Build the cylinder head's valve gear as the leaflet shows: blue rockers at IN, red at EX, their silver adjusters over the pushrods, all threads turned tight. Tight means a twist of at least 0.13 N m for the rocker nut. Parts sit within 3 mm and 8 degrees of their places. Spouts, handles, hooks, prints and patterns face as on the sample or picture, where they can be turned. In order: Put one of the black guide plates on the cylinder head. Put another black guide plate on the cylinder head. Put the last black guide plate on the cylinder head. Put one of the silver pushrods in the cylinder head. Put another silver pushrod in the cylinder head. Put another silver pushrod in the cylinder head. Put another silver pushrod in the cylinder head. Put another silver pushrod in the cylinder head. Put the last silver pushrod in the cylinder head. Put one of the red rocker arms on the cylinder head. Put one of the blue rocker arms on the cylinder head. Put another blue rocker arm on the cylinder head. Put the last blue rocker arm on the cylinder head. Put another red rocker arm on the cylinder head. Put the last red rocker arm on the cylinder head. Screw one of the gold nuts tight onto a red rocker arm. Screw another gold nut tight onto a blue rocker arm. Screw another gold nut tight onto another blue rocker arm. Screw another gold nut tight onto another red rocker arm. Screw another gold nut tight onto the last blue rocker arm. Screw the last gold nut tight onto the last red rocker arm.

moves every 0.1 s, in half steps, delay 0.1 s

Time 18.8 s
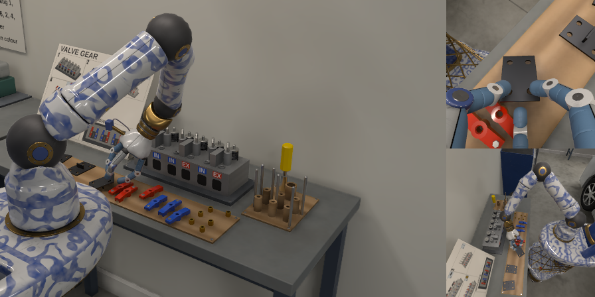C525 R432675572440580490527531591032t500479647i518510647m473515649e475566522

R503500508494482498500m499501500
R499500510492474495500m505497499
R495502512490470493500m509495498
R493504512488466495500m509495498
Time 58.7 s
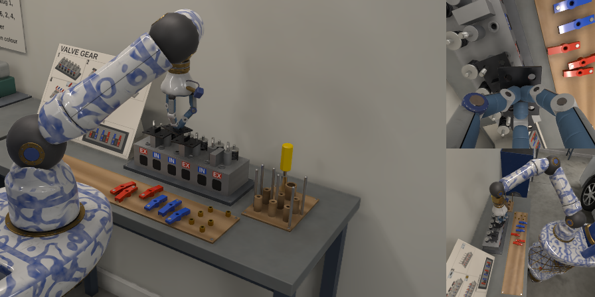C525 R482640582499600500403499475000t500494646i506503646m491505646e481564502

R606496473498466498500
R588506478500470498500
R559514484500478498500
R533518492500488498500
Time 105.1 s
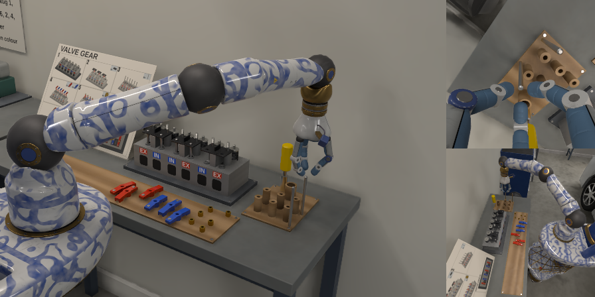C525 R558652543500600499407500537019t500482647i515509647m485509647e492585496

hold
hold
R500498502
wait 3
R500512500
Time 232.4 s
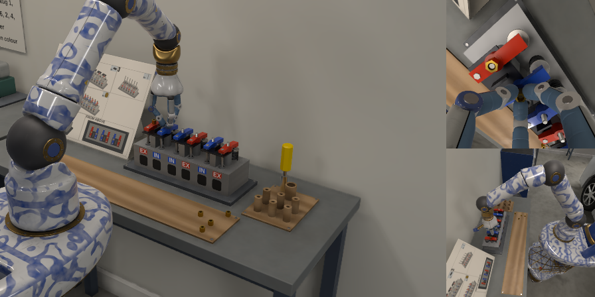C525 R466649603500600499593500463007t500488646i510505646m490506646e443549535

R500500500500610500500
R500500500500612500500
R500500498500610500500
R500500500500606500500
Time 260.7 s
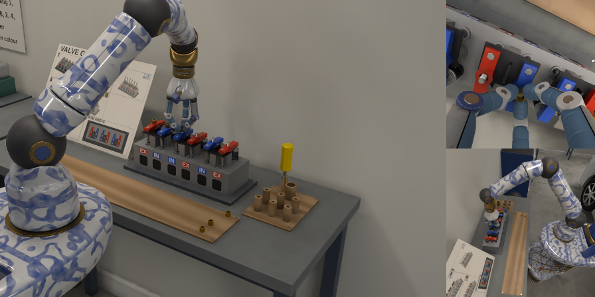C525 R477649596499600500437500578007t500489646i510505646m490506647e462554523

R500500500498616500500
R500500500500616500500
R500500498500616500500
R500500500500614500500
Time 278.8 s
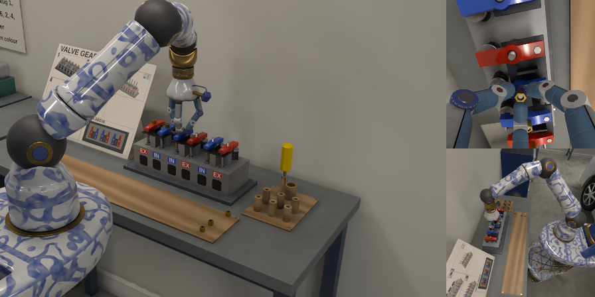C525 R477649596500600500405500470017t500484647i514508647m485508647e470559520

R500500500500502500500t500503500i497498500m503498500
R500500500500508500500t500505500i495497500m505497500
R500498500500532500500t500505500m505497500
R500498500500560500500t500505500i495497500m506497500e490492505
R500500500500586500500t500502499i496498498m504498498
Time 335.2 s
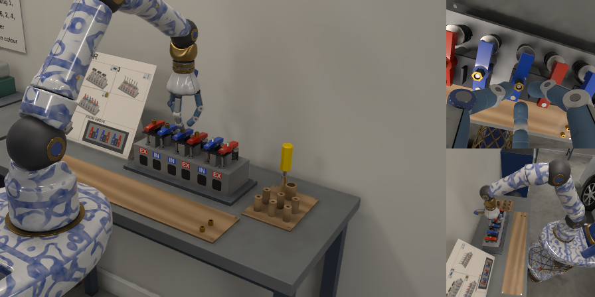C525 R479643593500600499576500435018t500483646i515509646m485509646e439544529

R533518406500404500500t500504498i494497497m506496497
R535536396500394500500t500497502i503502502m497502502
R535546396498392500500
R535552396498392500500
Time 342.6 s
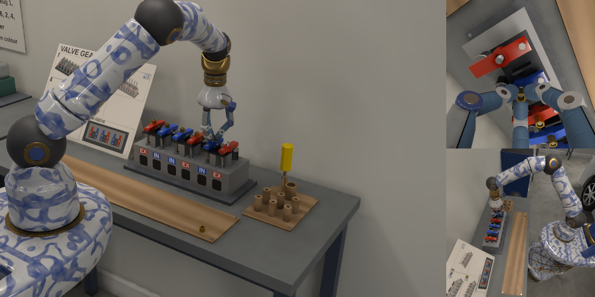C525 R499649583500600500402500522007t500489646i510506646m491505646e470555514

R500500500500616500500
R500500500500614500500
R500500500500614500500
R498500500500614500500
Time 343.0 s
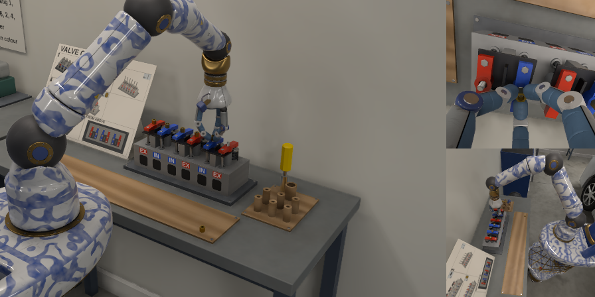C525 R499649583500600500455500589007t500489646i511506646m491505646e464552518

R498500500500614500500e481492513
R500500500500612502500
R500500500500614502500
R498500500500616500500
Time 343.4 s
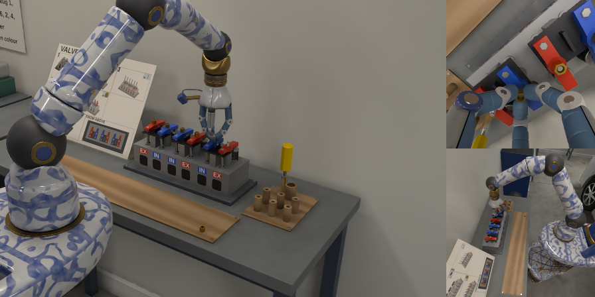C525 R499649582499600500540500592007t500488646i510506646m490505646e459551521

R498500500500614500500
R500500500500614500500
R500500502500614500500
R500500502500614500500
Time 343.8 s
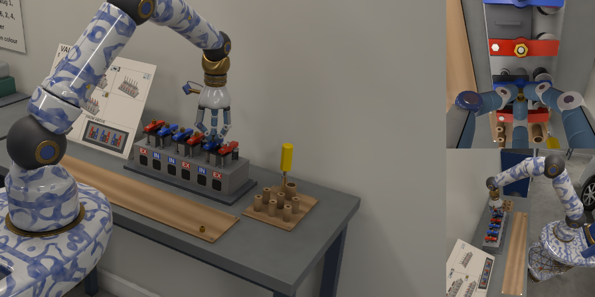C525 R499649582500600500596500527007t500488646i510506646m490505646e454549525

R500500500500614500500
R500500500500614500500
R500500500498616500500
R500500500498614500500e485500515
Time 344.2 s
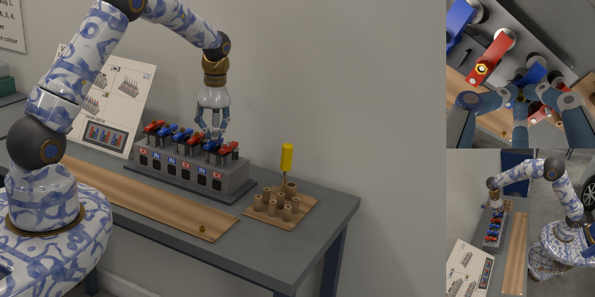C525 R499649582500600499582500443007t500488646i510506646m490505646e449549530

R500500500500612500500
R500500500500614500500
R500500500500614500500
R500500500500616498500
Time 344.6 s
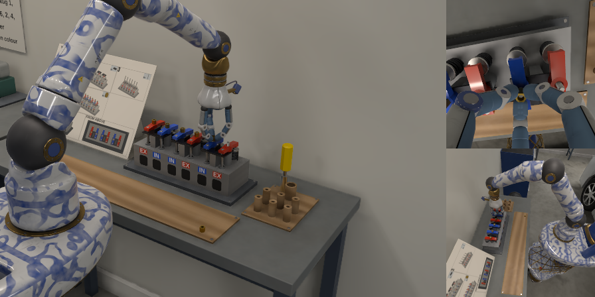C525 R499649582500600499509500400007t500489646i510506646m490505646e446549533

R500500500500612498500
R500500500500596500500
R500500500500578500500
R500500500498544500500
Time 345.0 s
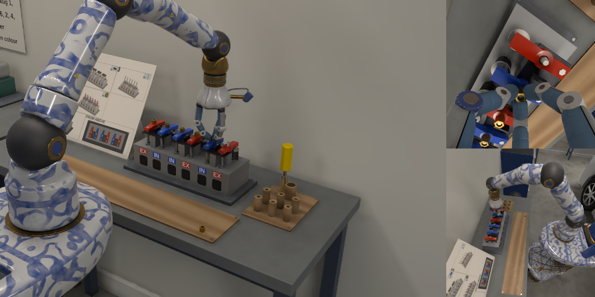C525 R499649582500600500439500420007t500489646i510506646m490505646e442550537

hold
Ri487493492m513493493
hold
Rt500508496i490495494m510495495
R500500498502498500500t500503499i497498498m503498498
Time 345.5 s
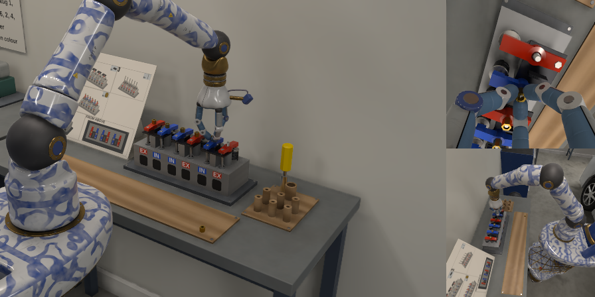C525 R499649582500600499435499424007t500488646i510506646m490505646e441551538

R500500498502492500500t500499500i501500500m499500500
R500500500500466500500t500499500i501500500
R500500500498438500500t500498500i502501500m499501500
R500500500500414500500t500498500i502501500m498502500
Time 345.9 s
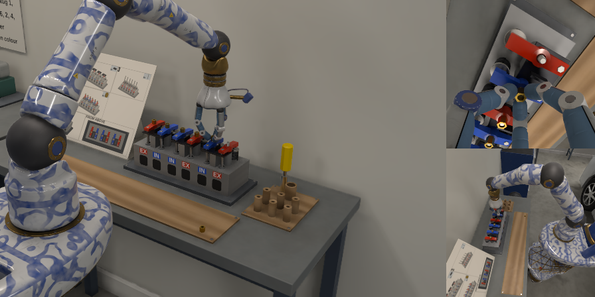C525 R499649582500600499456499410011t500486647i512507646m488506646e442550536

R500500500500398500500
R502498498500392500500t500499499m499501499e524496478
R500498500500388500500
R500498500500388500500t500499500m499501500
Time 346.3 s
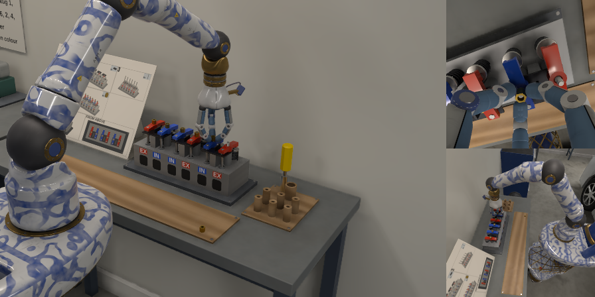C525 R499649582500600499535499406014t500485646i513508646m487507646e447549532

R500500500500390502500
R500500500500392502500i501500501m499501501
R500500500500388500500
R500498500500388500500t500499500
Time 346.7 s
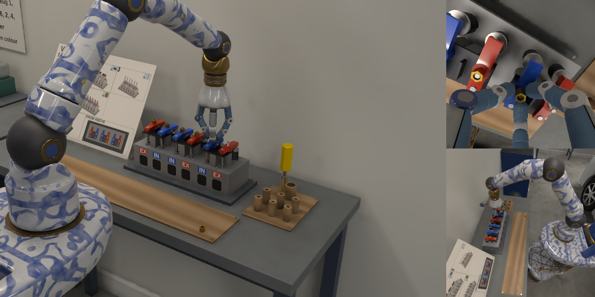C525 R499649582500600499594500465016t500484646i514508647m486508646e451549529

R500498500500390500500
R500500500500390500500e526502478
R500500500500390500500
R500500498500390502500
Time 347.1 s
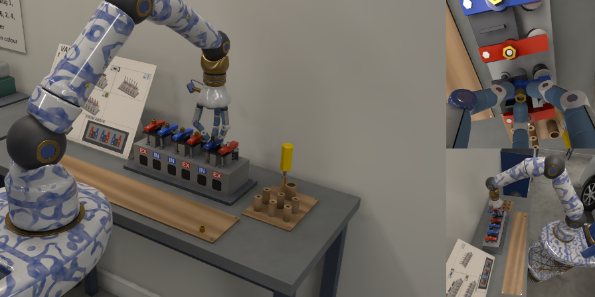C525 R499649582500600499588500547017t500483646i514508647m486508647e456550524

R500500500500388502500
R500498500500390500500
R500500500500390500500
R500500500500390500500
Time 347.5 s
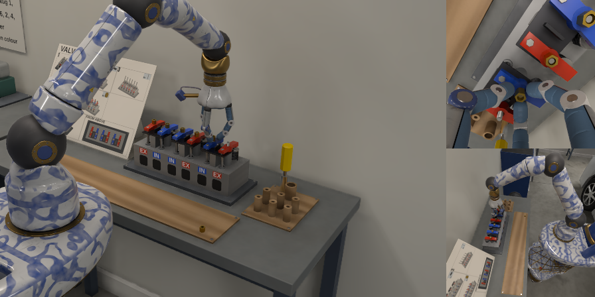C525 R499649582500600499522501598017t500483646i514508647m486508647e460551521

R500500500500392500500
R500500498500392500500
R500500500500388500500
R500500500500388500500e527516480
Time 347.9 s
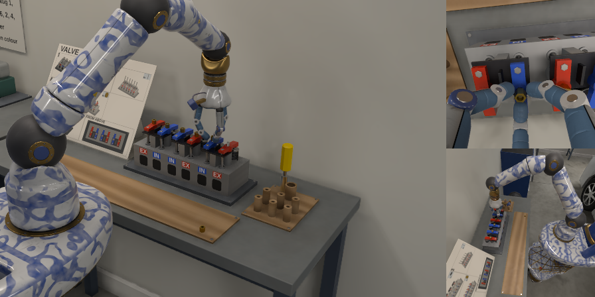C525 R499649583500600500441500581017t500483646i514508647m486508647e465553517

R500498500500394500500
R500498500500408500500
R500500500500424500500
R500500500500458500500
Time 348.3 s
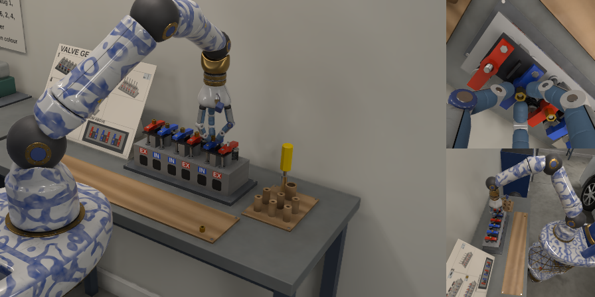C525 R499649583500600499403500523017t500483646i514508647m486508647e469555514

R500500500500488500500
hold
R500500500
Rt500502500i497498499m502499500
Rt500504500i495497499m504498500
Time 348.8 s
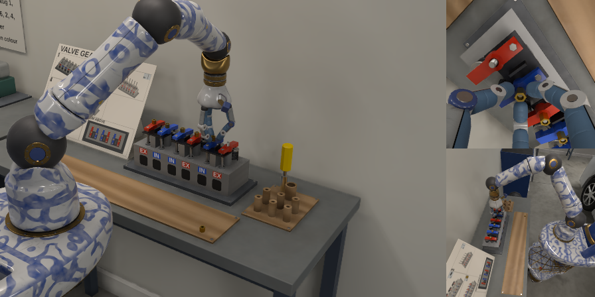C525 R499649583500600499402500517016t500483646i514508647m486508647e470556513

R500500500500506500500t500504500i495497500m504497500
R500500500500532500500t500504500i496498500m505497500
R500500500500562500500t500504500i500501500m503499500
R500500500500588500500t500502499i495498498m504498498
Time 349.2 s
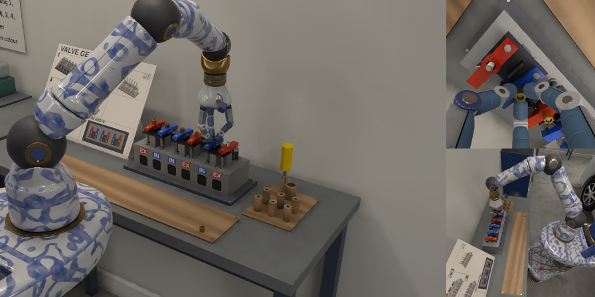C525 R499649583500600500409500541009t500487647i511506647m489507648e468555515

R500500500500602500500t500506496i490495494m509494494
R500500500500608500500t500509494i485492491m513491491
R500500500500610500500t500510495i485492491
R500498500500610500500i486493492m513492492
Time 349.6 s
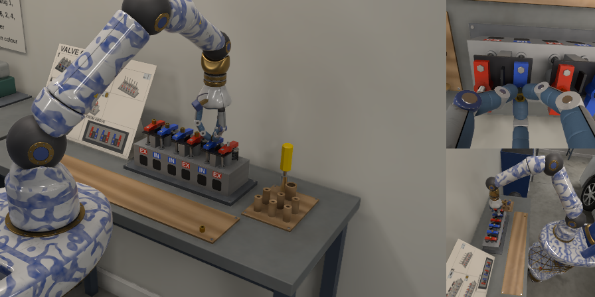C525 R499649583500600499468500595007t500488646i510505646m490506646e463552519

R500498498500610500500e483492513
R500498498500610500500
R500498498500608500500
R500498500500610500500
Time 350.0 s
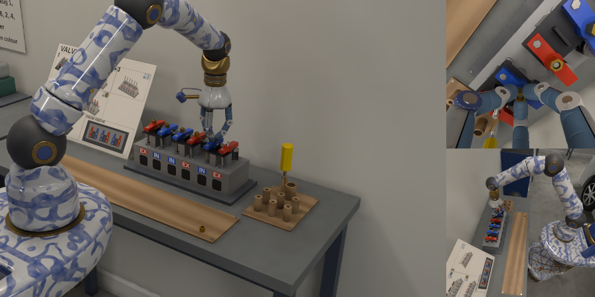C525 R499649582500600499549501587007t500488646i510505646m490506646e459550522

R500498500500612500500
R498498500500610500500
R498498500500610500500
R500498500500612500500
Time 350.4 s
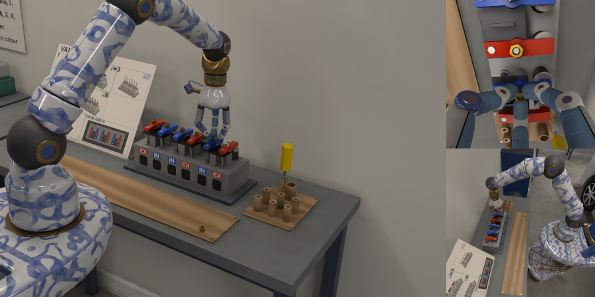C525 R499649582500600499598500520007t500488646i510505646m490506646e454549526

R500500500500610500500
R498500500500608500500
R498498500500610500500e485498513
R498498500500610500500
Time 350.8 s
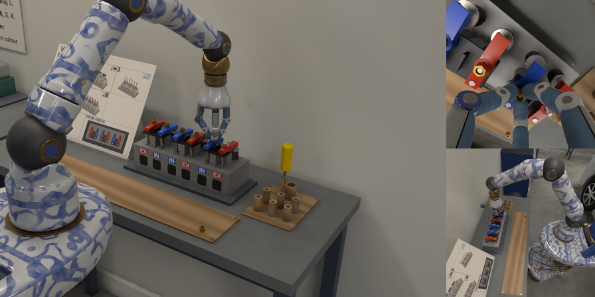C525 R499649582500600500579500439007t500488646i510505646m490506646e450549530

R500500500500608500500
R500500500498610500500
R500498500498610500500
R500498500500610500500
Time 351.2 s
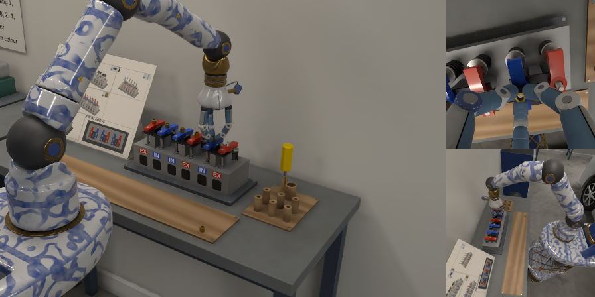C525 R500649582499600499507499400007t500488646i510505646m490506646e446550534

R500500500500608498500
R500500500500592498500
R500498500500574500500
R500498500500542500500
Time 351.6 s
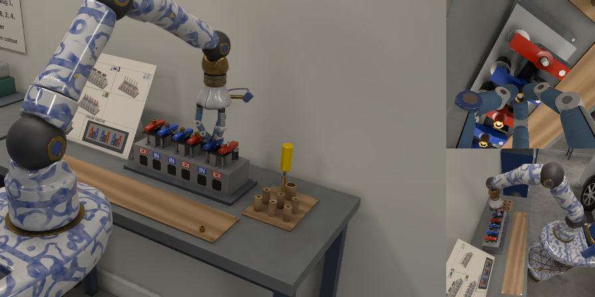C525 R499649582500600500440500420007t500488646i510505646m490506646e442550537

R500500500500514500500
Rt500506497i490496495m509494494
hold
Rt500504498i493497496m507495496
